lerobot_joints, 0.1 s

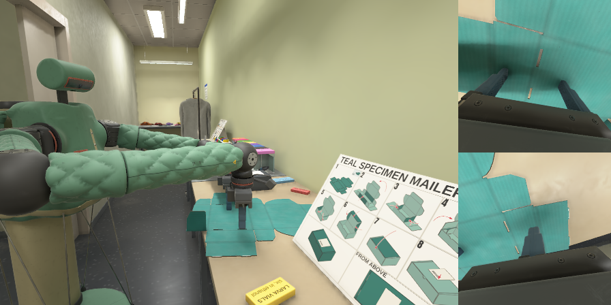R joints 91 45 -92 93 91 -88 38, 845 -255 57, -1 0 -100, 17 -99 -1, 0. L joints 76 30 -77 102 78 -98 79, 760 29 15, 0 0 -100, 17 -99 0, 104. Torso joints 582. Base. Camera 918 -970 404, -15 97 -17, 99 15 -1
{"right_j1.pos": 90.6, "right_j2.pos": 45.2, "right_j3.pos": -92.0, "right_j4.pos": 93.1, "right_j5.pos": 90.5, "right_j6.pos": -88.4, "right_j7.pos": 38.1, "right_grip.pos": 0, "left_j1.pos": 75.6, "left_j2.pos": 29.9, "left_j3.pos": -77.2, "left_j4.pos": 101.5, "left_j5.pos": 78.3, "left_j6.pos": -97.6, "left_j7.pos": 79.1, "left_grip.pos": 94, "t1.pos": 581.7, "forward.pos": 0.0, "left.pos": 0.0, "turn_left.pos": 0.0}

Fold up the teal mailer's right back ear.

{"right_j1.pos": 89.9, "right_j2.pos": 41.4, "right_j3.pos": -92.7, "right_j4.pos": 84.6, "right_j5.pos": 90.0, "right_j6.pos": -87.0, "right_j7.pos": 33.5, "right_grip.pos": 0, "left_j1.pos": 74.9, "left_j2.pos": 29.7, "left_j3.pos": -78.0, "left_j4.pos": 101.1, "left_j5.pos": 77.4, "left_j6.pos": -97.1, "left_j7.pos": 79.0, "left_grip.pos": 95, "t1.pos": 580.3, "forward.pos": 0.1, "left.pos": 0.1, "turn_left.pos": 0.0}
